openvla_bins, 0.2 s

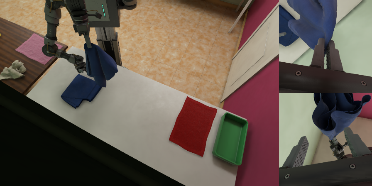R -393 -181 1147, 55 25 -80, 78 -50 38, 70. L -268 -256 816, 6 73 69, 20 66 -72, 6. Base. Camera 1272, 1 -45 -89

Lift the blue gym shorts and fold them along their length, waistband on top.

132 124 119 125 131 146 162 126 127 129 128 123 119 13 128 128 128
